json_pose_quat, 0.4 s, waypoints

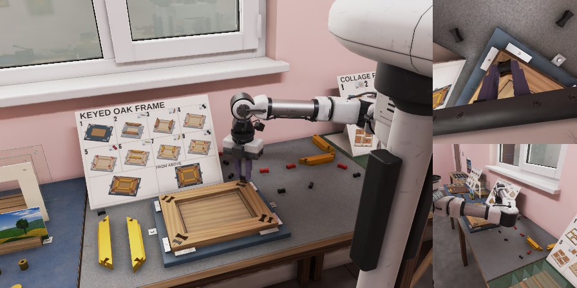R 678 156 63, 0 0 -100, -70 -71 0, 21. Base. Camera -177 466 613, 87 -23 -44, -28 -96 -5
{"arm": {"position": [0.678, 0.156, 0.063], "rotation": [0.002, 0.925, -0.379, 0.001], "gripper": 0.021}, "base": [0.000, 0.000, 0.000]}

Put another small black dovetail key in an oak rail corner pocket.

{"arm": {"position": [0.677, 0.157, 0.051], "gripper": 0.000}}
